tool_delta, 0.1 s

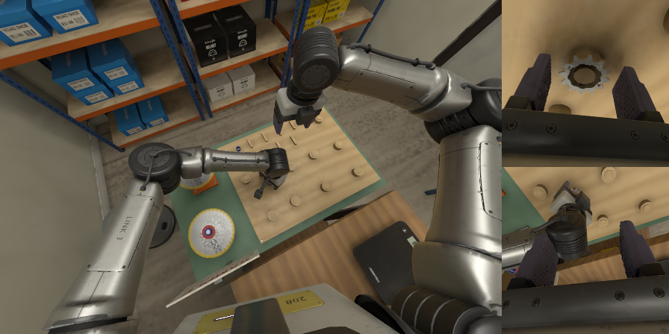R 109 375 271, 0 100 0, 97 0 22, 69. L 80 655 200, 0 100 0, -72 0 69, 69. Base. Camera 687, 0 93 36, 100 0 0

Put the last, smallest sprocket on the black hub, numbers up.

R500500500 L500500500500500500473
